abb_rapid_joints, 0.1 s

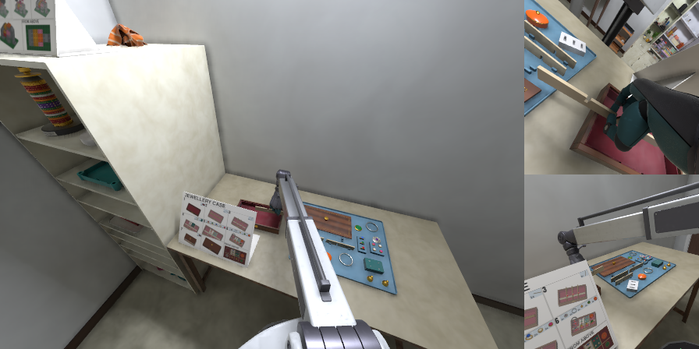R joints 11 77 298 13 -112 -158, 694 -98 72, 0 0 -100, -85 53 0, 0, tips 17 40 103, 20 53 102, 7 32 70, -8 29 65, -17 31 57. Torso joints 703. Base. Camera 39 154 934, 76 -17 -63, -22 -98 0
MoveAbsJ [11.0,77.4,298.2,13.3,-112.0,-158.2], vmax, fine, tool0;
g_MoveTo 0.0;
Set_thumb [17.5,39.7,103.1];
Set_index [20.0,53.4,102.2];
Set_middle [7.2,32.0,69.9];
Set_ring [-7.8,28.9,64.7];
Set_little [-16.9,31.2,56.5];
Set_torso [703.1];
Set_base [0.0,0.0,0.0];

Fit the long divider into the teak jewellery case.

MoveAbsJ [11.0,77.4,298.0,13.4,-111.9,-158.2], vmax, fine, tool0;
Set_thumb [20.0,55.3,92.6];
Set_index [22.6,39.9,92.1];
Set_middle [7.3,31.8,70.5];
Set_ring [-8.0,29.1,63.6];
Set_little [-16.3,30.9,57.8];
Set_base [7.3,10.0,0.0];
